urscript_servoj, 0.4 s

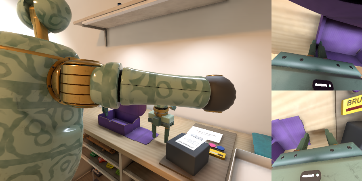R joints 96 56 -100 113 106 -91 90, 471 -258 30, 1 1 -100, -7 -100 -1, 54. L joints 94 36 -92 108 112 -102 102, 484 138 55, 0 0 -100, -5 -100 0, 8. Torso joints 214. Base. Camera -89 -533 394, 78 58 -21, 59 -80 -1
servoj([1.6730, 0.9797, -1.7370, 1.9801, 1.8516, -1.5881, 1.5672]) # right
rq_move(130) # right
servoj([1.6396, 0.6361, -1.6071, 1.8924, 1.9464, -1.7824, 1.7727]) # left
rq_move(235) # left
set_torso([0.214])
set_base([0.000, 0.000, 0.0000])

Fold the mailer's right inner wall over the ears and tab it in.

servoj([1.6247, 0.9376, -1.7418, 1.9392, 1.7946, -1.5468, 1.5644]) # right
servoj([1.6264, 0.6342, -1.6085, 1.8818, 1.9368, -1.7740, 1.7618]) # left
rq_move(255) # left
set_base([0.000, 0.000, -0.0003])
